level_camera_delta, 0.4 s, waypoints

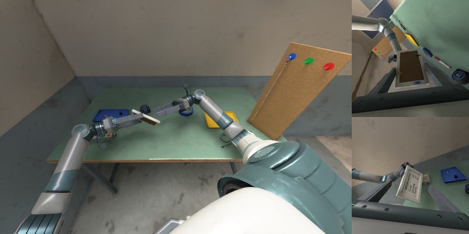R -101 453 509, -91 12 -39, -28 53 80, 128. L -192 469 478, 88 9 46, -33 81 47, 99. Camera 1492, 0 69 72, 100 0 0

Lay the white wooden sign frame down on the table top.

R500500500 L495479502541509500478
